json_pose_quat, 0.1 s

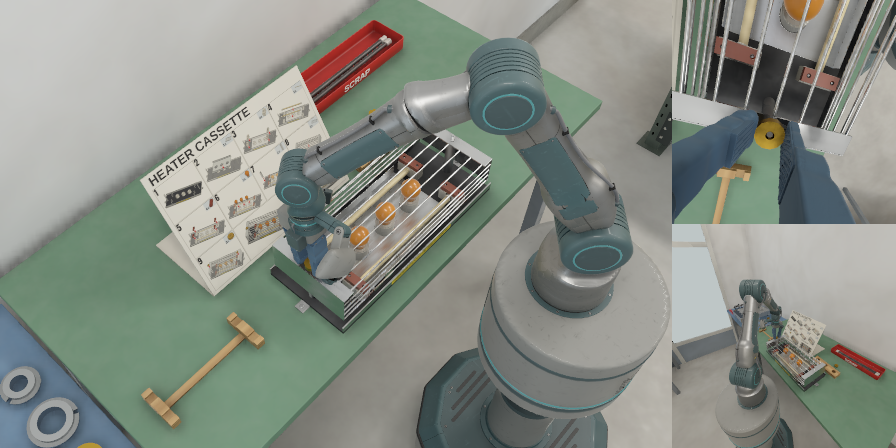R 396 344 132, -12 0 -99, -99 -3 12, 28. Base. Camera -171 858 1347, 41 -41 -82, -72 -69 -2
{"arm": {"position": [0.396, 0.344, 0.132], "rotation": [0.041, 0.715, -0.697, -0.041], "gripper": 0.028}, "base": [0.000, 0.000, 0.000]}

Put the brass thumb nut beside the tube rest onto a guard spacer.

{"arm": {"position": [0.397, 0.351, 0.130], "rotation": [0.028, 0.495, -0.867, -0.051], "gripper": 0.019}}
